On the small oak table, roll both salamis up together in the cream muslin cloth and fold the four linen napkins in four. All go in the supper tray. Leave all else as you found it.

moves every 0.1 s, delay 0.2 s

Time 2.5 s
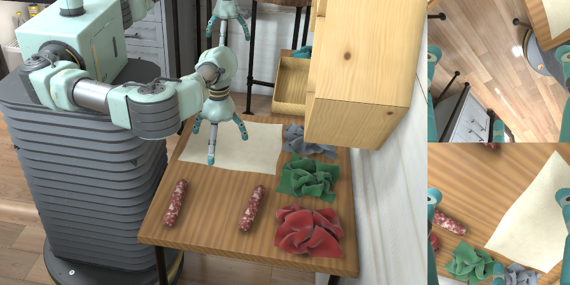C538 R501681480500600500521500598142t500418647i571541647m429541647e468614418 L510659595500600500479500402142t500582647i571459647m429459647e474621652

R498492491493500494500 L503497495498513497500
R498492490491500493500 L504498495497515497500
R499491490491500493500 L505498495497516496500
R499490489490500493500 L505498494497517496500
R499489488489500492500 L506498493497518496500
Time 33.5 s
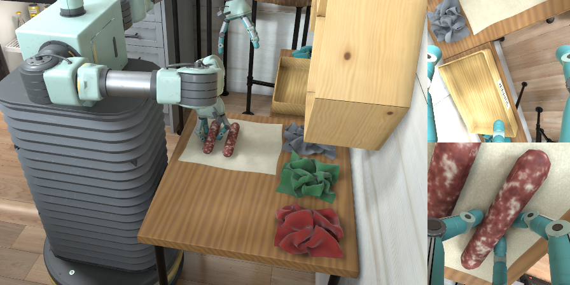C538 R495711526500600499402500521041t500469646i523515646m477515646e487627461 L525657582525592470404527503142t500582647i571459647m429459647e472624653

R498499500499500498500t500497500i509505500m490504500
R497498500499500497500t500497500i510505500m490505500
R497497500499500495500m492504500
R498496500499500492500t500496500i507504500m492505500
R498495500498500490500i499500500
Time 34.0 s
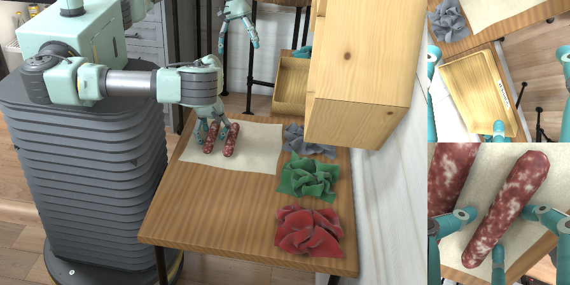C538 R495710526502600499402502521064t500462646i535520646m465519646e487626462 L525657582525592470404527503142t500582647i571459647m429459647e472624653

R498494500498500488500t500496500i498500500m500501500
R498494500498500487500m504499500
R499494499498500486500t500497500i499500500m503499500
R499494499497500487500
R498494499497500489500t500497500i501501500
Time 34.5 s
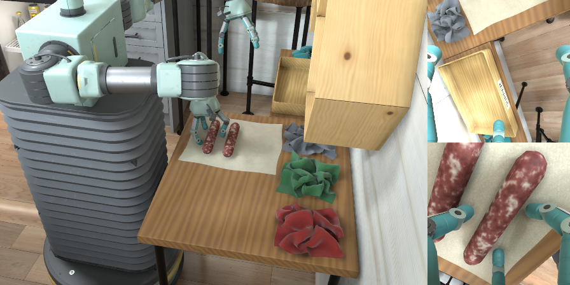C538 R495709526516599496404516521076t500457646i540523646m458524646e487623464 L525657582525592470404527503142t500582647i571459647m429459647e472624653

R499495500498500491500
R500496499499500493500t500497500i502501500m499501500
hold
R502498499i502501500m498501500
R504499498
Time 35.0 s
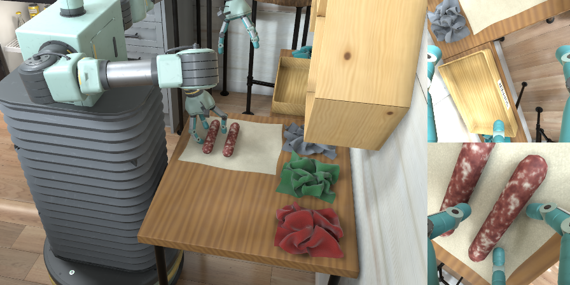C538 R496707526531595493407531520077t500453646i540523646m460523646e487619469 L525657582525592470404527503142t500582647i571459647m429459647e472624653

R506499498500500499500t500499500i502501500
R508499497
R509499497t500498500i502501500m498501500
R511499497m498501500
R511499497i502501500m498501501
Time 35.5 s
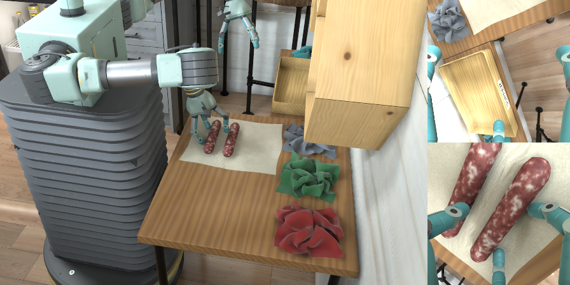C538 R498707526533594493408533520081t500451646i542524646m458524646e487619469 L525657582525592470404527503142t500582647i571459647m429459647e472624653

R512499497
R513498496500500499500
R514498496
R512499496i501500501
R508499498
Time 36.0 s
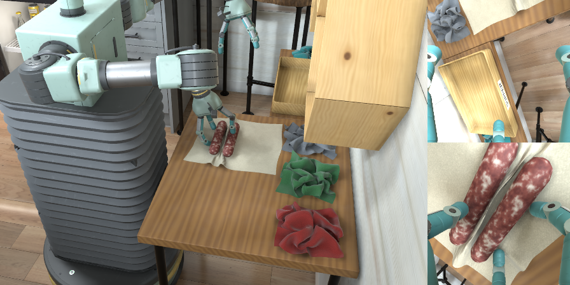C538 R503707525533594493408534520085t500450646i544526646m456526647e487619467 L525657582525592470404527503142t500582647i571459647m429459647e472624653

hold
hold
Ri500499500
hold
Ri498498500m501499500 Lt500499500i499501500m501501500
R499497499t500504500i496498499m504497499 L497501497501501500500t500494502i493504503m507504503
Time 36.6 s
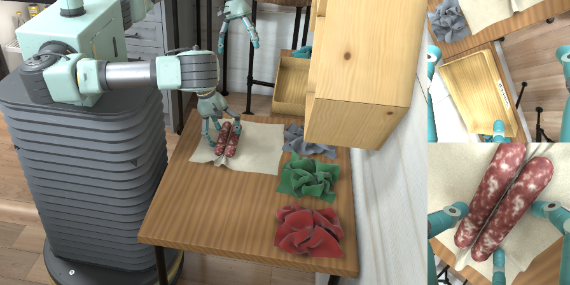C538 R506707524533594493408534520086t500450646i545526647m456526647e487619466 L525657582525592470404527503142t500582647i571459647m429459647e472624653

R498494499500500501500t500507500i492495499m509495499 L495504495502501501500t500497500i497502500m503502500
R498492499t500510499i489493498m512493498 L493506493t500494502i491505503m509505503
R498491500t500499500i500499500m500500501 L492507492503501502500t500484503i479512504m521512504
R498491500501501501500m496502501 L491508491503501502500t500497499i499501499m501501499
R497490500501501502500t500496501i504502501 L491509490503501502500i503498497m497498497
R497491500501502502500m498501500 L490510490503501502500t500505497i507496496m493496496
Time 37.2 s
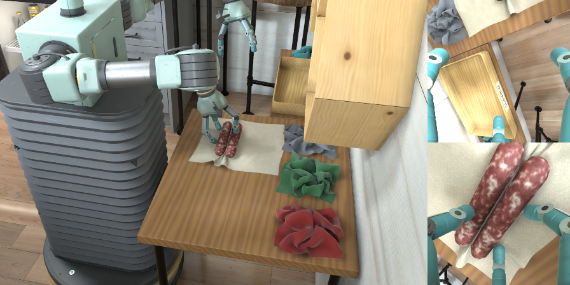C538 R506706524532594493408533520068t500458646i537521646m465521646e487618466 L524658580524593471404526504134t500577648i564463648m436463648e473624653

R496491500501502502500i499500500m501499500 L490510490503501502500t500499500i500500499m500500499
R496492500501502502500t500504499i494497499m506496499 L490511490503501502500t500483502i479512502m520512502
R495492499502502502500t500503500i497499500m502498500 L490512489503501502500t500492499i497502499m503502499
R494493498502504503500t500504500i496498500m504498500 L489513488503502502500t500496499i499500499m501500499
R494494496502505503500m501500500 L489513488504502503500i503498498m498498498
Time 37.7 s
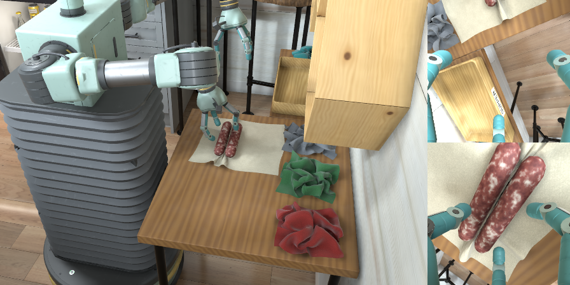C538 R505702524530595493407531522075t500454647i540523646m461523647e487616465 L520663577520595476403523507119t500569648i558467648m442467648e476625651

R492495494503508504500t500503500i496498500m505498500 L488513488504502503500t500501500
R490495492503509504500t500503500i498499500m502499500 L488514488504501503500t500498499
R488495489504512504500t500503499i496498499m504497499 L488514488504501502500t500494500i497502500m503502500
R487495487504514504500t500503500i498499500m501499500 L488515488503501502500t500494500i497502500m503502500
R486495485505516504500t500503500i496498500m504497500e498503481 L488515488503502503500i497502500m503502500
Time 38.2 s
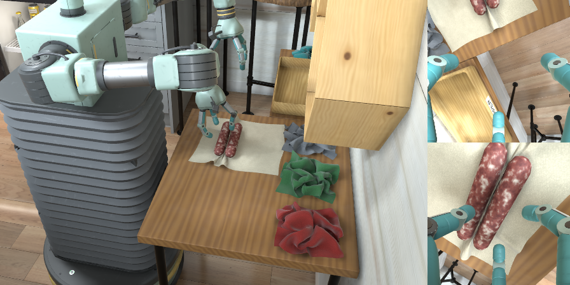C538 R502700523525597494408525531065t500459647i535520646m466520647e486616461 L516669572516597480402519510109t500564647i554469647m447469647e480626647

R486495484505517505500i498499501m502499501e497503480 L488516488503502503500t500494500i494504500m503502500
R486495483505517505500t500502500i497498500m503498500 L488515488504502503500t500492500i497502500m504502500
R485497483504518505500t500506499i493495498m508496498 L488516488t500491500i493504500m507504500
R485497484504518505500t500501500i499499500m502499500 L488516489504501502500t500493500i496502500m504502500
R486497485503518504500t500504499i495497499m505497499 L488516489503501502500t500494500i493504500m506504500
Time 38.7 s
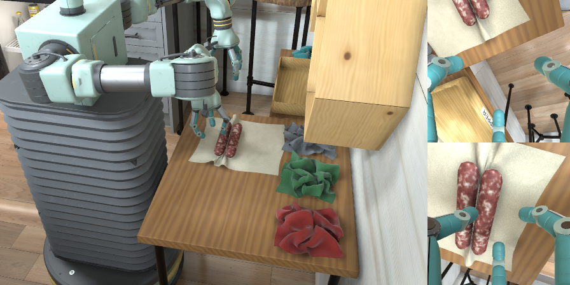C538 R497699518518598496416517551057t500463646i531518647m469518647e485617454 L511676568512598484402514513096t500555647i548472647m451471647e484628643

R487498487503516504500t500501501i501501501m498501501 L488516489503501503500t500495500i496502500
R489498488502515504500t500502500i497498500m503498500 L488516489503502502500t500496500i496502500
R490499490502513503500t500501501i500500501m499501501 L488516489503502502500t500496500i496502500m504503500
R491499492502512503500t500502499i497498499m504498499 L489516489503502502500t500495500i496502500m504502500
R491501493502511503500t500502500i500500501m499500500 L489516490503501502500t500495500i496503500m504502500
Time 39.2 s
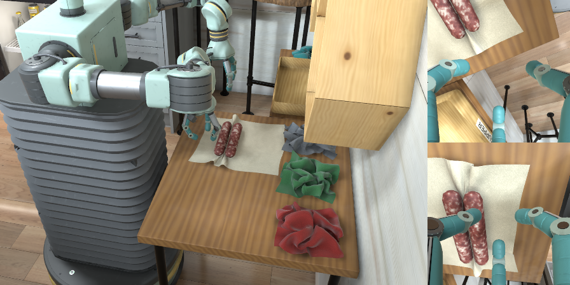C538 R491698512511599497430510571048t500467646i527516646m473516646e484620446 L507683564509599489402511515079t500545647i542476647m458476647e489631639

R492501494502511503500t500503499i496498499m504497499 L489516490503501502500t500495500i495503500m504502500
R492502494501511503500t500501501i500500501m499500501 L489515490503501502500t500496500i495503500m505503500
R493503494501510502500t500502500i497498499m503498499 L490515491502501502500t500495500i495503500m505503500
R493504494501510502500t500501501i501501501m499501501 L490515491502501502500i495503500m505503500
R493505494501509502500t500502499i496498499m504498499 L490515492502501502500t500496500i495503500m505503500
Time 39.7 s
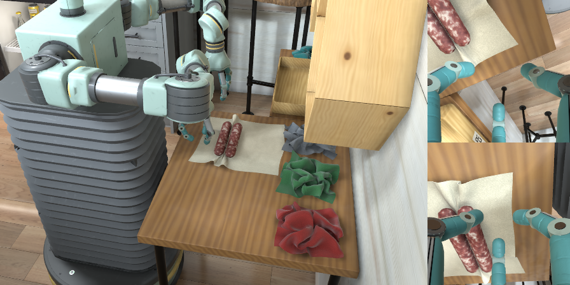C538 R488699509507600499442505582042t500470646i525514646m476514646e483623442 L502690560506600493402507518066t500539647i536480647m463479647e492635634

R494505495501509502500t500499500i501501500m499501500 L490514491502501502500i496502500m505503500
R494505495501508502500t500501500i499500500m500500501 L491514492502501501500t500492498i490505497m509505497
R495506496501508502500i501501501m499501501 L492513492502501501500t500482494i479512491m521512492
R494506496500507502500i500500501 L491513493502501501500t500498499i497501499m503501499
R495506497500507501500t500503499i496497499m505497498 L492512493502501501500t500496499i494504499m506504499
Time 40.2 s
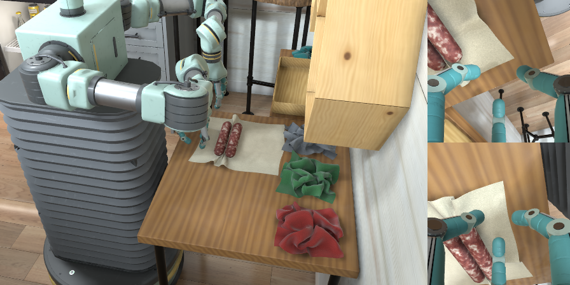C538 R486701507504600499452503588039t500471646i523514646m477513646e482626439 L499696557503600496402504519053t500534647i530483647m469482647e495638629

R495506497500507501500t500501500i500499500m500499500 L492512494502501501500t500507503i507496504m494496504
R496506498501506501500 L493511494t500503502i505497503m496498503
R496507498501505501500m498501501 L493511495501501501500t500504502i504498502m496498502
R497506498500505501500i501501500 L494510495501501501500t500498500i497502500m503502500
R497506499500504500500 L494509495t500499500i499500500m501500500
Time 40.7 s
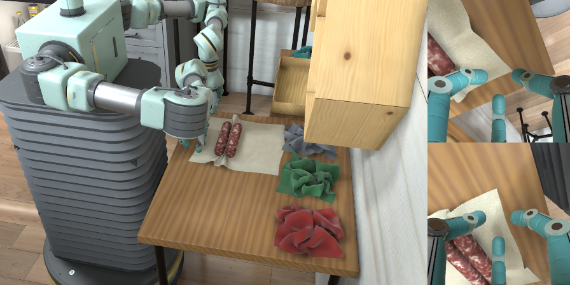C538 R484704506501600499462501592036t500473646i522513646m478512646e481630438 L496702555502600498402502520034t500527645i521488645m478487645e497642625

R498505499500504500500 L494508495501500501500t500496499i495503498m506503498
R498505499500503500500 L495507496t500500501i502499501m499499501
R498503499 L496504497501500500500
Lt500501501m497499501
hold
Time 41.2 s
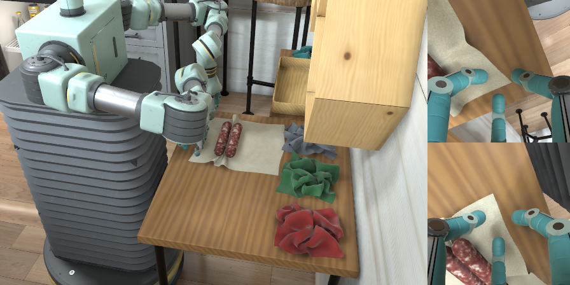C538 R483707506500600500468500595039t500473646i524514646m477513647e481633438 L493707553500600500402500521033t500526646i521488645m480488646e498645622

hold
R499500500 L499500499
R500502501 L499502497
R500504501 L499504496
R500505501501501500500 L499505495
R500506501 L499505495
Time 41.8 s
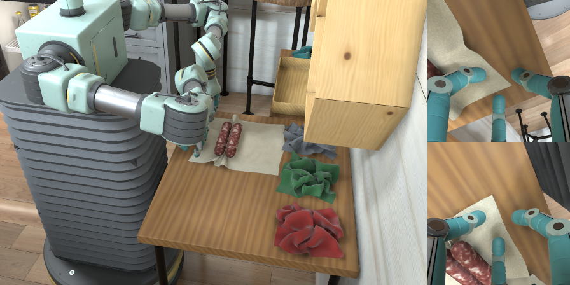C538 R483708506500600499469501595039t500473646i524514646m477513647e481633438 L493708552500600500402500521038t500527647i523487647m477487647e498645622

R500506501 L499505495
R500505502 L499505495500500500500
R500504501 L499504496
L499503497
R499502500
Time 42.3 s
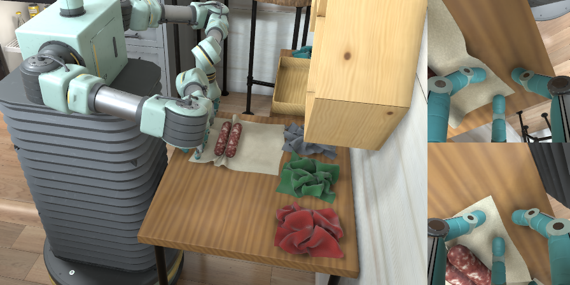C538 R484710506500600500470500595039t500473646i524514646m477513647e481636438 L493710550500600500402500521038t500527647i523487647m477487647e499647620

Lm500499500
hold
Rm499502501 Li502499500
Rt500500501i499500501
Rm498502501 L499501499
R499501500 Li502499501m500499501
Rm498502500 Li502499501
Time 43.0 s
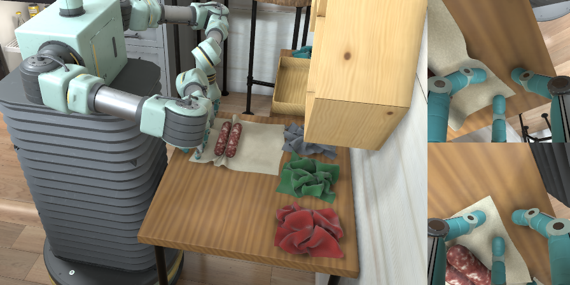C538 R484710507500600500470500595038t500473647i524513647m477513646e481636439 L493711550500600500402500521037t500527647i523487646m477487646e499647619

R499501500 Lt500501500
Ri499501500 Lm500498501
L499500500
Rm501500500
R499500499m501499500
L499501500
Lt500499500
Ri500500499
hold
Li502499501m499497501
Rt500499499i501500500
Rt500501499i499499500m502499500 Li501500501m500499501
R499501500t500507498i493496498m508495498 L499501499t500495498i495503498m506503498
Rt500515495i484491493m516490493 Lt500498500i498501500m501501500
Rt500521491i477486487m524486486 L498500499500500501500t500494498i493504497m507504497
